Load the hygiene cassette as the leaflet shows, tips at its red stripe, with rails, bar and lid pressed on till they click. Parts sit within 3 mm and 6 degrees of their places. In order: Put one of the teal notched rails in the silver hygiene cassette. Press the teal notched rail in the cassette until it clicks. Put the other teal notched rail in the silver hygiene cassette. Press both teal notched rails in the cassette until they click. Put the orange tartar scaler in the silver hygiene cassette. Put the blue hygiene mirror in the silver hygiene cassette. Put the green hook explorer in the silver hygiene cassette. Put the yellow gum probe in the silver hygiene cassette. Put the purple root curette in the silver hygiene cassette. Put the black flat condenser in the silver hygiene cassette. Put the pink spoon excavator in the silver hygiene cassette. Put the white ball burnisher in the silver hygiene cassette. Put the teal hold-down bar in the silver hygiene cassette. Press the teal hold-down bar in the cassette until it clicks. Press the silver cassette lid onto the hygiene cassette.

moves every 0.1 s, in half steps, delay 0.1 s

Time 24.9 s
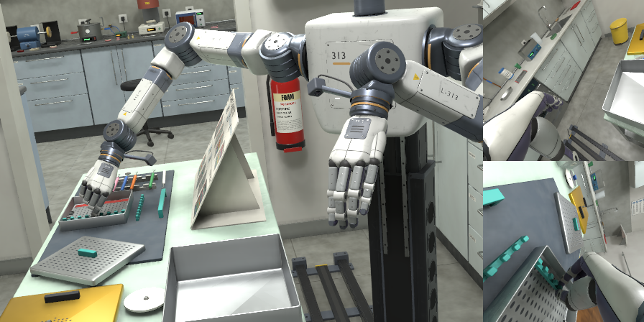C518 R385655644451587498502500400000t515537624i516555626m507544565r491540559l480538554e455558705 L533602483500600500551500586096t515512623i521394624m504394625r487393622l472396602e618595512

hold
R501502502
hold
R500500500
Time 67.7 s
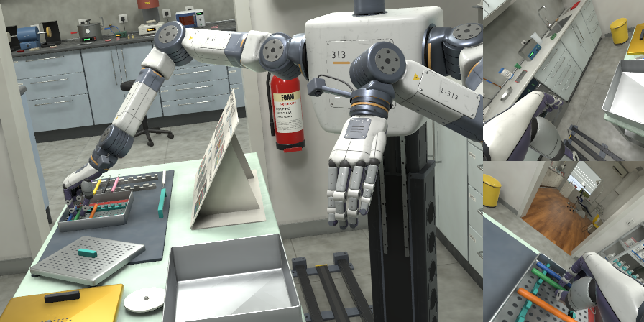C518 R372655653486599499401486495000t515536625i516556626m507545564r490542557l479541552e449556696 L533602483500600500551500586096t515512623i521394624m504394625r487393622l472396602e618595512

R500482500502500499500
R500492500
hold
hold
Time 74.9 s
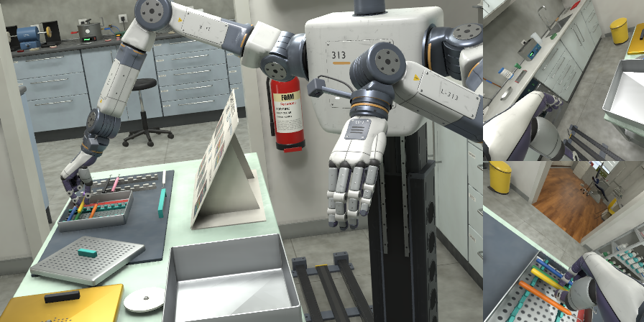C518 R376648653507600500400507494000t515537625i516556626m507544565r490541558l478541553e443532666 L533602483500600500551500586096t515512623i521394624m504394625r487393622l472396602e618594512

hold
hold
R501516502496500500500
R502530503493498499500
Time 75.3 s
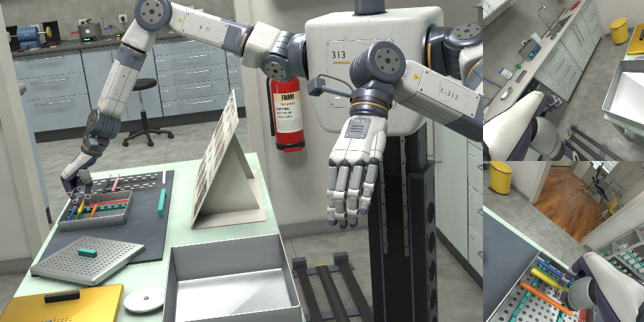C518 R376649653507600500400507494000t515537625i516556626m507544565r490541558l478541553e443532666 L533602483500600500551500586096t515512623i521394624m504394625r487393622l472396602e618594512

R502532503493498499500
R501524502
R499514498
hold
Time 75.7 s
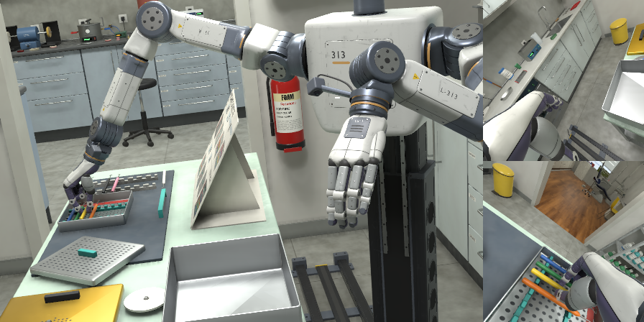C518 R376655654507600496400507493000t515537625i516556626m507544565r490541558l478541553e443538673 L533602484500600500551500586096t515512623i521394624m504394625r487393622l472396602e618595512

R502504499
hold
hold
R500504500500506500500
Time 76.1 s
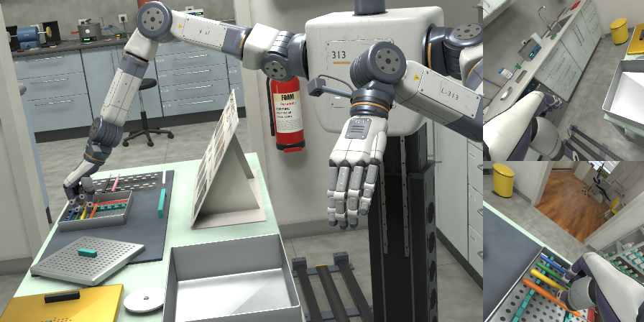C518 R376655654507600496400507493000t515537625i516556626m507544565r490541558l478541553e442539673 L533602483500600500551500586096t515512623i521394624m504394625r487393622l472396602e618595512

R502504499500508500500
R502502499502506499500
hold
hold
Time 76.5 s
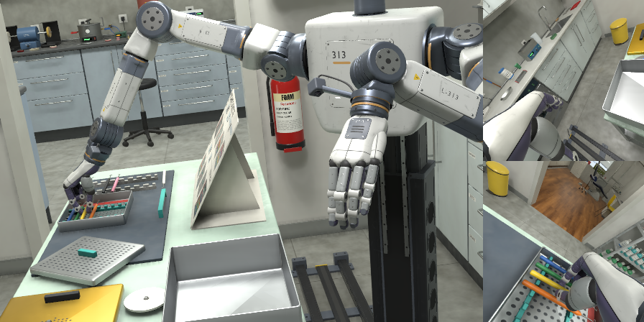C518 R376655653507600496400507497000t514537625i516556626m507544565r490541558l478541553e442538672 L533602483500600500551500586096t515512623i521394624m504394625r487393622l472396602e618595512

hold
R501500502
hold
R500498500
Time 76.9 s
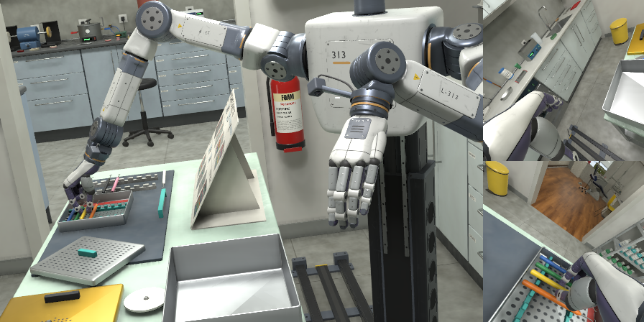C518 R376655654507600496400507497000t515537625i516556626m507544565r490541558l478541553e442538672 L533602483500600500551500586096t515512623i521394624m504394625r487393622l472396602e618595512

hold
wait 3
R501502497
hold
hold
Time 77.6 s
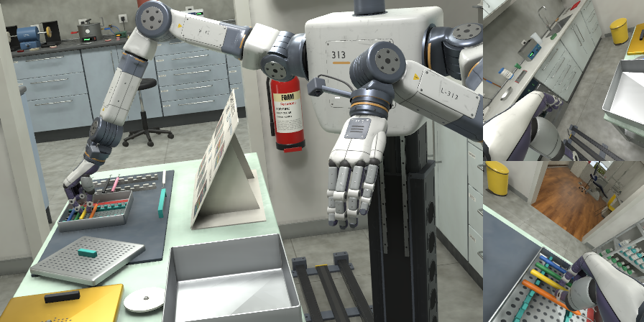C518 R376654653507600496400507497000t515537625i516556626m507544565r490541558l478541553e442538672 L533602483500600500551500586096t515512623i521394624m504394625r487393622l472396602e618594512

hold
Rt501504499i501496499
Rt501500500i500499500
Rt500498500i500502500
R500500500t500495500i499504500
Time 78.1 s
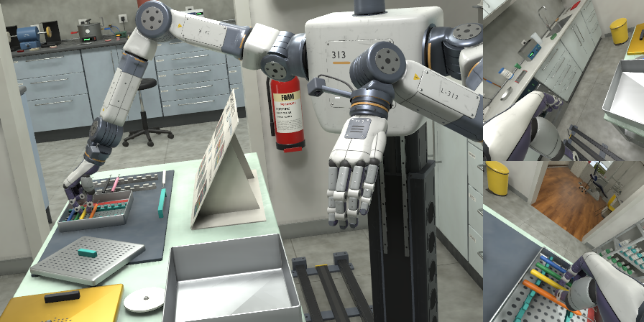C518 R377654653507600496400507497000t515537625i516557626m507544565r490541558l478541553e442538672 L533602483500600500551500586096t515512623i521394624m504394625r487393622l472396602e618594512

hold
Ri499504500
Rt500495501i499504500
Rt500494501i499505500
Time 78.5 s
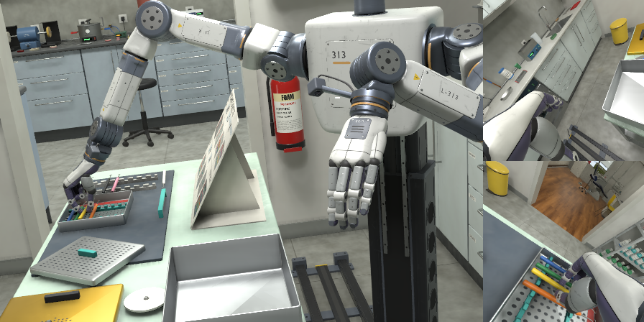C518 R377654653507600496400507497001t515536624i516558625m507544565r490541558l478541553e442538672 L533602483500600500551500586096t515512623i521394624m504394625r487393622l472396602e618595512

R500492500i499505501
R500476500t500493501i499506501
R496464514
R492456539499500503500t499500500i500499500m500499503r500500502l500499502
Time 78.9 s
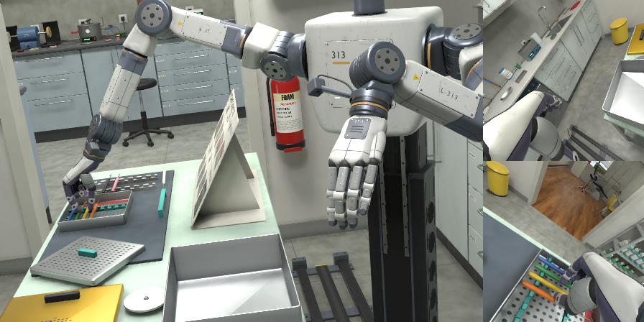C518 R377651654507600496400507497009t515530625i515563626m507544564r490541558l478541553e443536671 L533602483500600500551500586096t515512623i521394624m504394625r487393622l472396602e618595512

R487464567501500506500t500503500i500497500m500499505r500498503l500499504
R481484593502498508500r500499506
R478502608501498506500l500500503
R478508613501498506500m499500502
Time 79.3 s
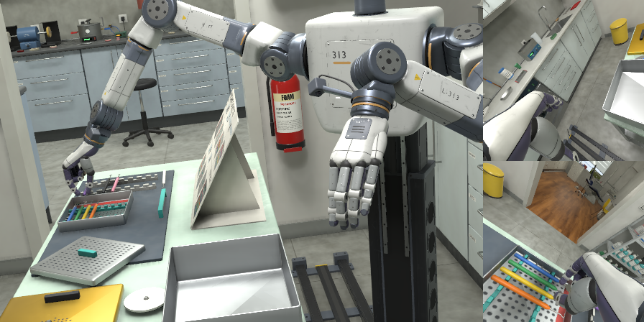C518 R373645669503600497400503497005t515532625i515561626m507543569r490540563l478540556e447532677 L534602483500600500551500586096t515512623i521394624m504394625r487393622l472396602e618595512

R477506611502500508500m499500502r500500502l500500502
R479504610503500510500r500500502
R479504610502498508500m500500502
R479504606502498508500m500500502l501499501e512542542
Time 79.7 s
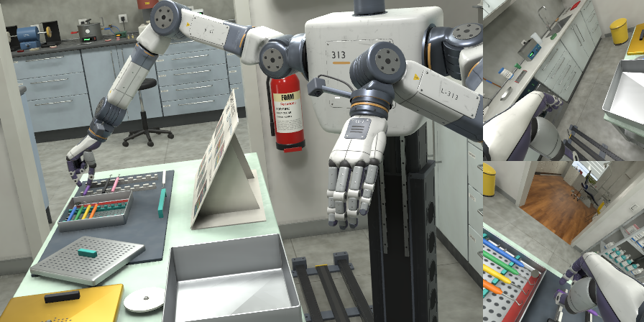C518 R369646690498600498400498496005t515532625i515561626m506543571r490540565l478540558e450539691 L533602483500600500551500586096t515512623i521394624m504394625r487393622l472396602e618595512

R481508586504500507500m500500502e509540532
R487516558503500505500m500500502
R494514531
R498506513
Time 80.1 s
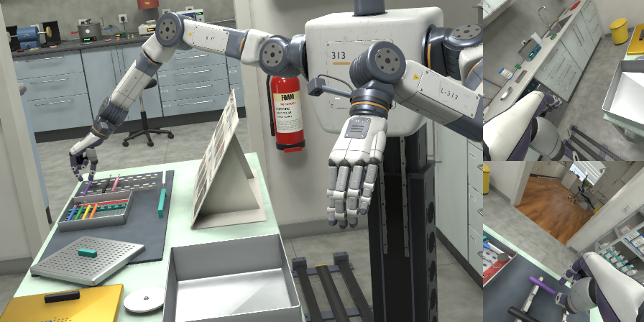C518 R365649709494600499400494495005t515532625i515561626m506543573r490540566l479539559e451548697 L533602483500600500551500586096t515512623i521394624m504394625r487393622l472396602e618595512

hold
hold
hold
R499514503
R499528503
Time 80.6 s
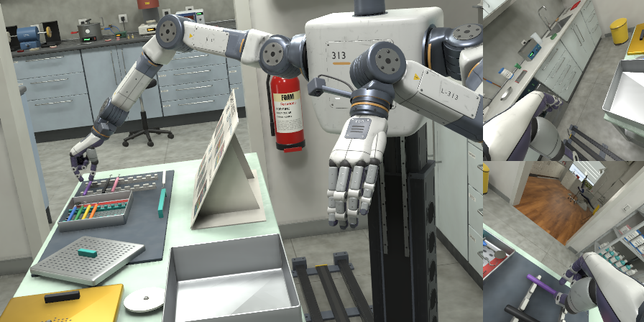C518 R365649710493600500400493495005t515532625i515561626m506543574r490540566l479539559e451549698 L533602483500600500551500586096t515512623i521394624m504394625r487393622l472396602e618595512

R499536503
R501532502
R500518500
hold
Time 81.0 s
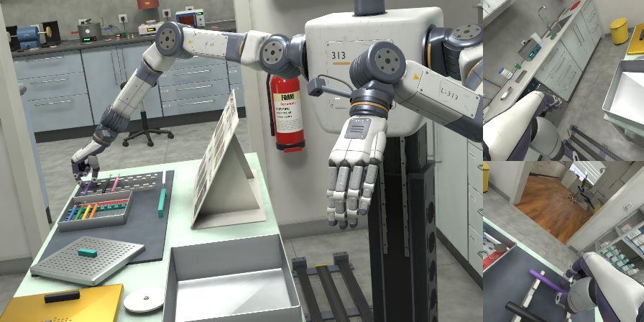C518 R365656711493600500400493495005t515532625i515561626m506543574r490540566l479539559e450555698 L533602483500600500551500586096t515512623i521394624m504394625r487393622l472396602e618595512

hold
hold
Rt500506500i501494500
hold
Rt500506500i501494500
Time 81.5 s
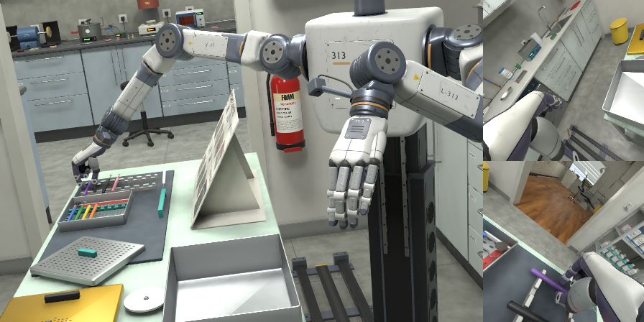C518 R365656711493600500400493495003t515533625i515560626m506543574r490540566l479539559e450555698 L533602483500600500551500586096t515512623i521394624m504394625r487393622l472396602e618595512

Rt500503499
Rt501507498i501493498m500500499r500500499l500500499
Rt501509497i501491497m500500497r500500497l501500497
hold
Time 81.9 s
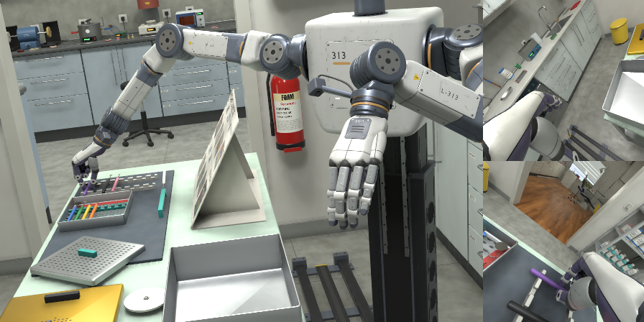C518 R365656711493600500400493495000t515536625i516556626m506543573r490540566l478539559e450555698 L533602483500600500551500586096t515512623i521394624m504394625r487393622l472396602e618595512

Rt501510497i502491497m500500497r500500497
R500498500m500500497r500500497l500500498
R500486500m500500497l500500498
R501470497
R506454485501500502500m500500497r500501497l501501498
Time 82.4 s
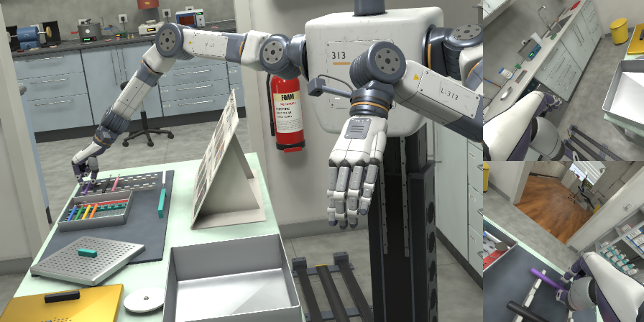C518 R365655711493600500400493495000t515536625i517556626m506543569r490540561l479539555e450554698 L533602483500600500551500586096t515512623i521394624m504394625r487393622l472396602e618595512

R512450468
R522466442499500503500
R532488418m500501498r500501498l500501499
R538500403499500503500
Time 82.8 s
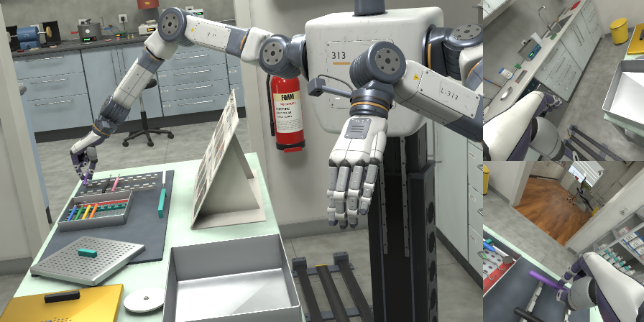C518 R367646704492600500400492495000t515537625i517556626m506543566r490540559l479540553e454545700 L533602483500600500551500586096t515512623i521394624m504394625r487393622l472396602e618595512

R538502403499500503500
R538502403499498503500
R538500403499498503500
R538500403499500503500e501510506
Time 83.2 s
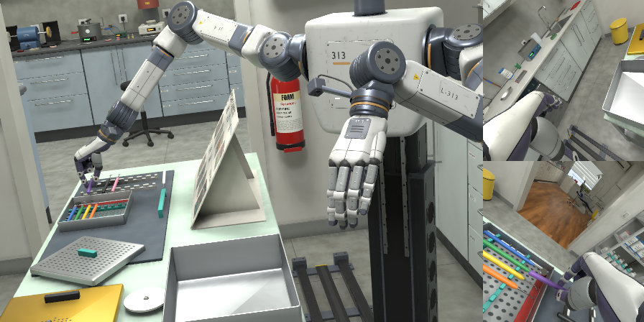C518 R374646686490599500401490495000t515537625i517556626m506544565r490541558l479541553e460544706 L533602483500600500551500586096t515512623i521394624m504394625r487393622l472396602e618595512

R536500404499500503500
R534502410499500503500
R531504416
R521510440
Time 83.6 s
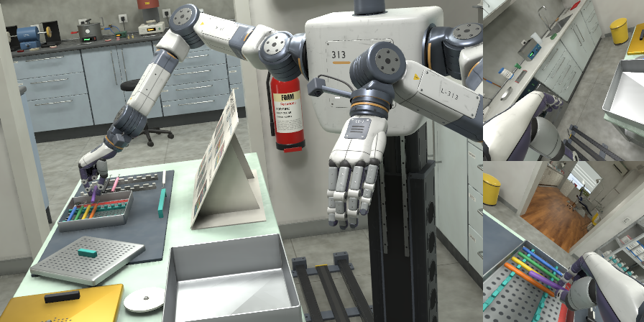C518 R383646663487599500401487495000t515537625i517556626m506544565r490541558l479541552e459547707 L533602483500600500551500586096t515512623i521394624m504394625r487393622l472396602e618594512

R514514463498500501500
R506512483
hold
Rt502510497i500491497r499501500
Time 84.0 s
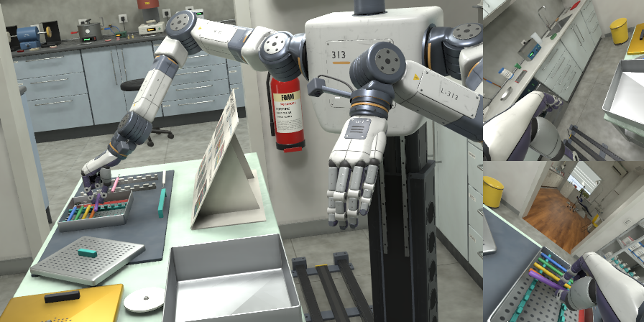C518 R386648654486599499401486495000t515537625i517556626m506544565r490541558l479541552e457550705 L533602483500600500551500586096t515512623i521394624m504394625r487393622l472396602e618594512

hold
R502502499
R502516499503506501500
R504528500503510501500
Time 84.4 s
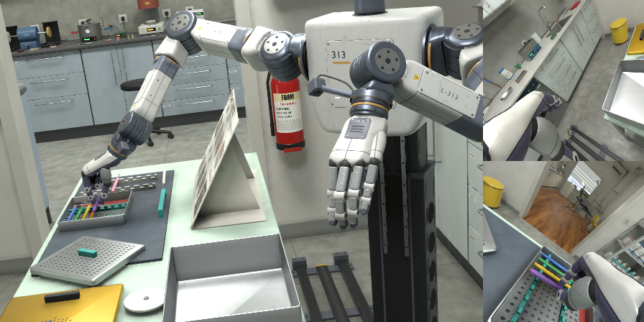C518 R386649654486599499401486495000t515537625i516556626m506544565r490542558l479541553e457550705 L533602483500600500551500586096t515512623i521394624m504394625r487393622l472396602e618594512

R503532498502508499500
R502526499
R500516500
hold
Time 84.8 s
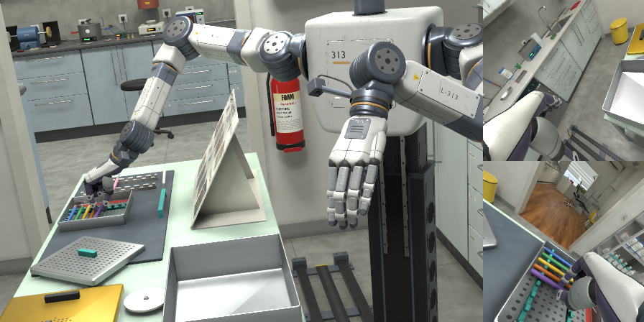C518 R387654654487599501401487500000t515537625i516556626m506544565r490542558l479541553e454554703 L533602483500600500551500586096t515512623i521394624m504394625r487393622l472396602e618594512

hold
hold
Rt501505499i501495499
Rt501500500i500499500
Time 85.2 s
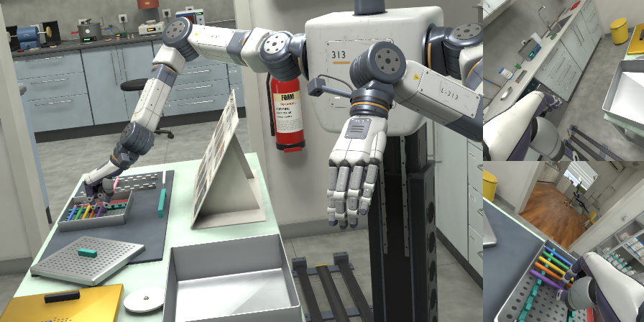C518 R387655654487599501401487500000t515537625i516556626m506544565r490542558l479541553e454554703 L533602483500600500551500586096t515512623i521394624m504394625r487393622l472396602e618594512

Rt500498500i500502500
Rt500496500i499504500
Rt500495499i499506499m500500502r500500502l500499502
Rt500497499i499506499m500501504r500499504
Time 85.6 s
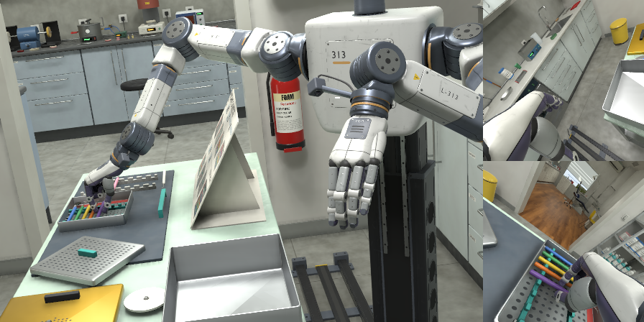C518 R387655654487599501401487500002t515533625i516557626m506544565r490542558l479541553e454554703 L533602483500600500551500586096t515512623i521394624m504394625r487393622l472396602e618594512

Rt500500499i499506499m500500504l501497503
Rt500501500m500500504r500500504l501499503
R498492501r500501503l501499503
R498476501i499504501m500500502r500500502
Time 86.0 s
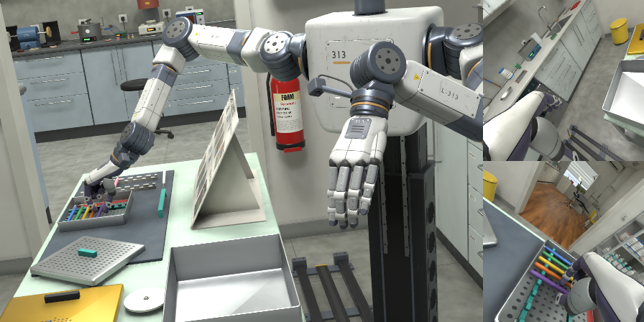C518 R387655654487599501401487500005t515532624i516560624m506544570r490541563l479539556e454554703 L533602483500600500551500586096t515512623i521394624m504394625r487393622l472396602e618594512

R496462514503500496500m500500502r500500502l500500502
R494456538507500492500i500499501m500500502
R490466565509498483500i500497501m500500502r500500502l500500502
R484486591511496478500i500497500r500499501
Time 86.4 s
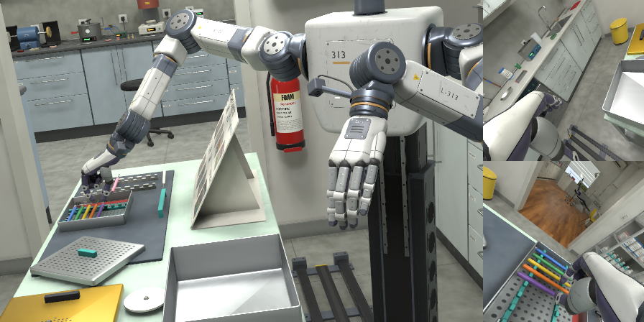C518 R386647659491599504400491500007t515532624i515563626m507544572r490541565l478539559e457550705 L533602483500600500551500586096t515512623i521394624m504394625r487393622l472396602e618594512

R479498606513494474500m500500501
R477502611514494472500m500499501
R478502608515496473500e489486481
R477502607515496473500m500499501e492510493
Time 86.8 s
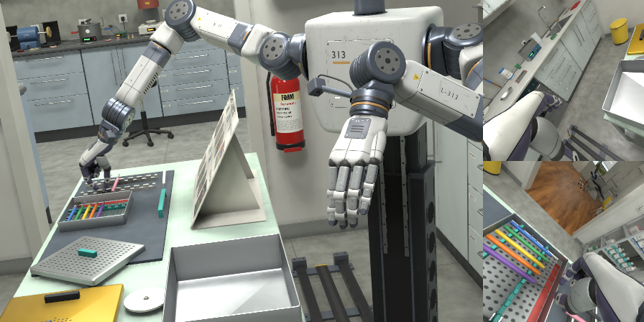C518 R382647682509599514401510496005t515532624i515561625m507544574r490540566l479539560e458541703 L533602483500600500551500586096t515512623i521394624m504394625r487393622l472396602e618594512

R480504607515494473500e490532503
R481504602513494474500
R485510584511496478500
R490516556509496483500
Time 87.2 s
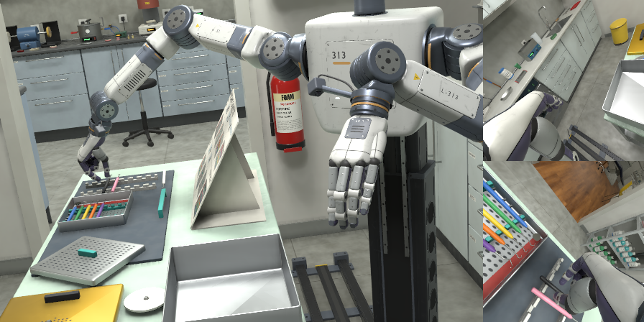C518 R379647705527593524404529495005t515532624i515561625m507543574r490540566l479539560e456546703 L533602483500600500551500586096t515512623i521394624m504394625r487393622l472396602e618595512

R495514532
hold
R500500504502500499500
R500500500
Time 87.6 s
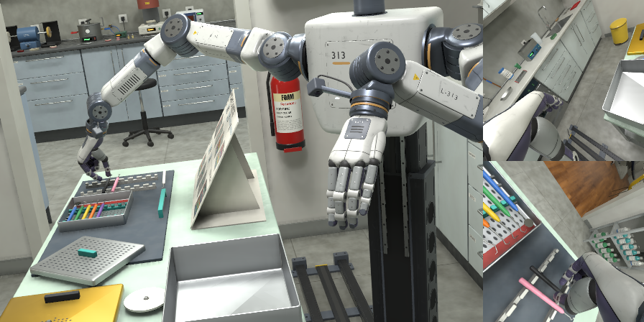C518 R378649711532591527406534495005t515532624i515561625m507543574r490540566l479539560e454551702 L533602483500600500551500586096t515512623i521394624m504394625r487393622l472396602e618595512

hold
hold
hold
R502514503
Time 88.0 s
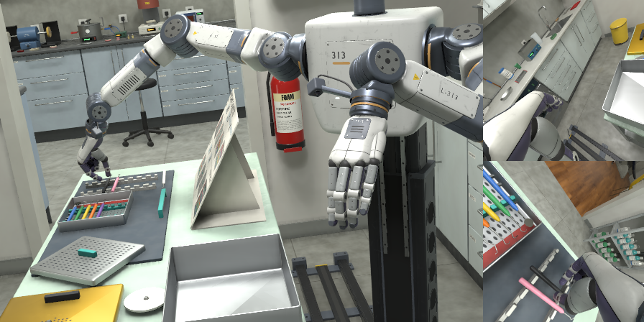C518 R378649711532591527406535495005t515532624i515561625m507543574r490540566l479539560e454552702 L533602483500600500551500586096t515512623i521394624m504394625r487393622l472396602e618595512

R504528507501500502500
R502534503
R501532502
R500520500
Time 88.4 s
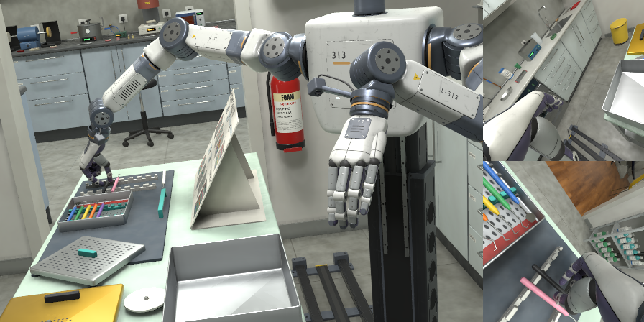C518 R378655711531591528406534495005t515532624i515561625m507543574r490540566l479539560e453554701 L533602483500600500551500586096t515512623i521394624m504394625r487393622l472396602e618595512

hold
hold
Rt500505500i500496500
hold
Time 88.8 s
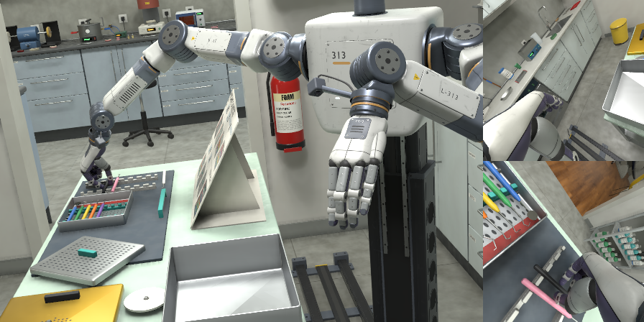C518 R378656712531591528406534495005t515532624i515561625m507543574r490540566l479539560e452555700 L533602483500600500551500586096t515512623i521394624m504394625r487393622l472396602e618595512

Rt500505500i501495500
Rt500502500i500499500
Rt501505498i501495498m500500499l500500499
Rt501508497i501493497m500500497r500500497l501500497
hold
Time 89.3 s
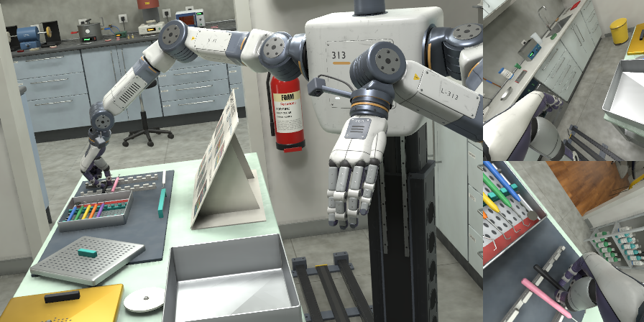C518 R378656712531591528406534495000t515536624i516557625m507543574r490540566l478539559e452555700 L533602483500600500551500586096t515512623i521394624m504394625r487393622l472396602e618595512

Ri501493498m500500497r500500497
R500498500m500500497r500500497l501500497
R500484500m500500497
R501470497m500500497r500500497
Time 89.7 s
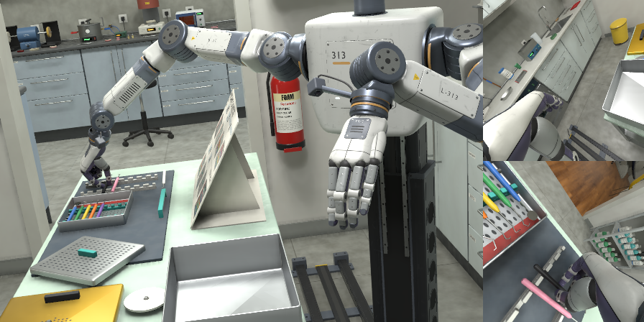C518 R378656712531591528406534495000t515537624i516557625m507544570r490540562l479539556e452555700 L533602483500600500551500586096t515512623i521394624m504394625r487393622l472396602e618595512

R506456485m500500497r500501497l500501498
R514452467499500498500
R523466439i501492498m500500497
R530488414500500496500m500501498r500501499l500501499
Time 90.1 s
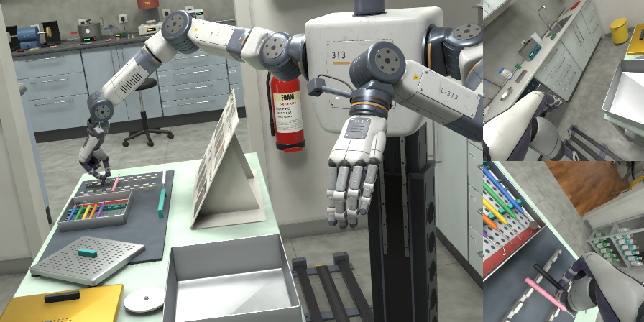C518 R380648708531591528406534495000t515537624i516557625m507544567r490540559l479540553e455549702 L533602483500600500551500586096t515512623i521394624m504394625r487393622l472396602e618595512

R535500403
R535502403500500496500
R536500404500500496500m500500499r499501499
R536500404500500496500
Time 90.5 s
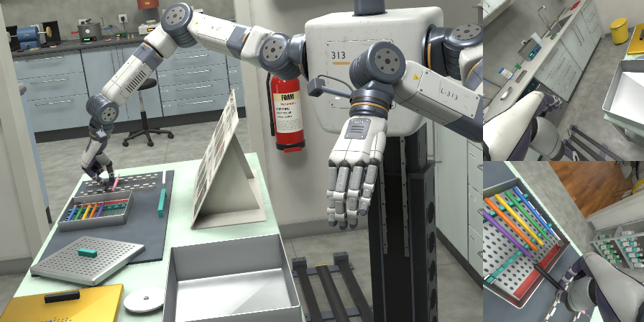C518 R388647686534590528407537495000t515537624i516557626m507545565r490541558l479541553e455544701 L533602483500600500551500586096t515512623i521394624m504394625r487393622l472396602e618595512

R535500403500500496500
R535502403500500496500
R533502408500500496500
R531504416
